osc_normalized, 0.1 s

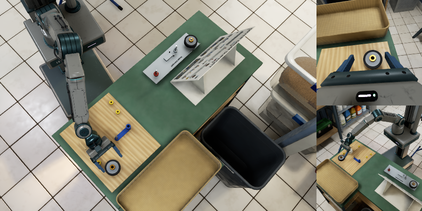R 804 -93 83, 72 14 -68, 18 -98 -1, 94. Base. Camera 1082 -72 1486, -27 21 -94, 53 84 4

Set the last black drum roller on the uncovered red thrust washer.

[0.010, -0.016, -0.022, 0.000, 0.000, 0.000, -0.71, 0.000, 0.000, 0.000]
